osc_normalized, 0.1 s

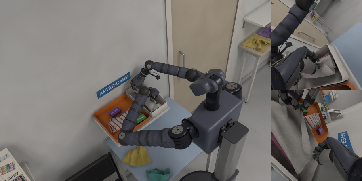R 687 51 411, 39 7 -92, -19 98 0, 0, tips 18 41 123, 21 57 126, 4 53 124, -13 50 122, -27 53 109. L 494 55 433, 24 3 -97, -14 99 0, 0, tips 16 -42 123, 21 -57 125, 4 -56 124, -12 -52 122, -27 -54 109. Base. Camera -460 776 1763, 60 -37 -71, -63 -77 -13

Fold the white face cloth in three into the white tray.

[0.002, -0.004, -0.022, 0.000, 0.000, 0.000, 0.99, 0.000, 0.000, 0.000, 0.000, 0.000, 0.000, 0.000, 0.000, 0.000, 0.000, 0.000, 0.000, 0.000, 0.000, 0.000, 0.001, -0.020, -0.035, 0.000, 0.000, 0.000, 1.00, 0.000, 0.000, 0.000, 0.000, 0.000, 0.000, 0.000, 0.000, 0.000, 0.000, 0.000, 0.000, 0.000, 0.000, 0.000, 0.000, 0.000, 0.000]
